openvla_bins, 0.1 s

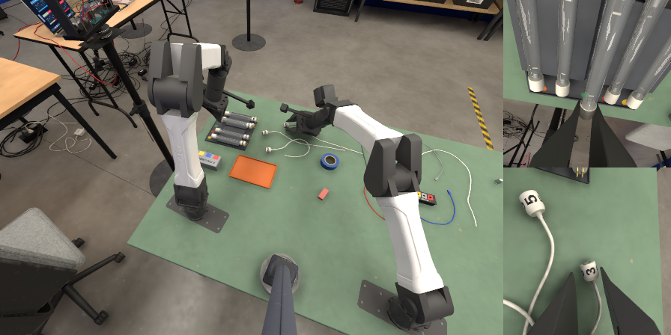R 145 -168 847, -36 3 93, 9 -99 7, 32. L -119 -190 824, -29 45 84, -32 79 -53, 17. Camera 1433, 0 -55 -83

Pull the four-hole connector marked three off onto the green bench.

128 128 128 127 128 128 107 128 128 128 128 128 128 23
